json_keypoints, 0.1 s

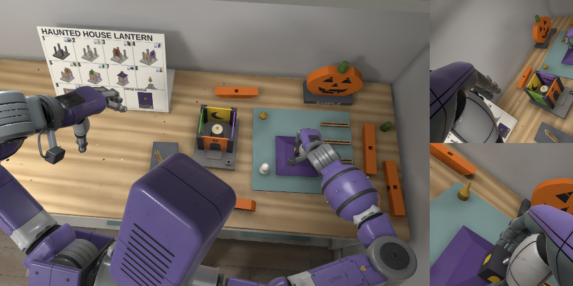R 559 -311 88, 0 0 -100, 99 14 0, 48, tips 15 16 125, 23 78 125, 6 79 125, -10 40 66. L 351 180 501, 0 0 -100, -91 42 0, 96, tips 15 12 123, 21 -106 124, 4 -106 125, -13 -107 122. Base. Camera 111 -113 1146, 36 8 -93, 20 -98 0
{"right": {"points": [559.1, -310.6, 208.3, 525.4, -315.8, 88.4, 592.5, -306.1, 88.3], "thumb": [14.6, 15.5, 124.8], "index": [23.4, 78.0, 125.3], "middle": [6.1, 78.6, 125.2], "ring": [-9.9, 40.0, 65.9]}, "left": {"points": [351.8, 179.5, 620.9, 298.8, 204.5, 501.2, 404.0, 155.7, 500.7], "thumb": [15.0, 12.0, 123.1], "index": [21.1, -105.7, 124.2], "middle": [4.0, -106.2, 125.3], "ring": [-12.5, -106.9, 121.5]}, "base": [0.0, 0.0, 0.000]}

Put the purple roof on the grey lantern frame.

{"right": {"points": [558.8, -310.6, 208.1, 526.7, -315.6, 88.1, 590.8, -306.3, 88.0], "thumb": [14.7, 18.6, 124.8], "index": [23.4, 75.4, 125.3], "middle": [6.1, 76.1, 125.2], "ring": [-9.9, 39.9, 65.9]}, "left": {"points": [351.6, 179.6, 621.0, 298.6, 204.6, 501.3, 403.9, 155.7, 500.8]}, "base": [-0.2, -0.1, 0.000]}
